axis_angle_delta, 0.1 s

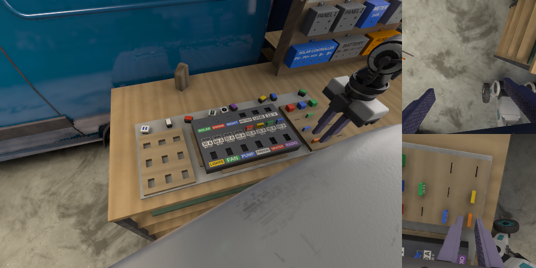R 251 -512 62, 0 0 -100, -98 21 0, 22. L 349 400 276, 0 0 -100, 20 -98 0, 128. Base. Head -28 53. Camera 135 -34 505, 53 -28 -80, -47 -88 0

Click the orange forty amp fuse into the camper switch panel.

right position: -0.1 0.0 -1.5; rotation: -0.97 -0.18 -0.15 0.1
left position: 0.0 0.0 0.0
base: 0.0 0.0 0.0
head: -0.1 0.0
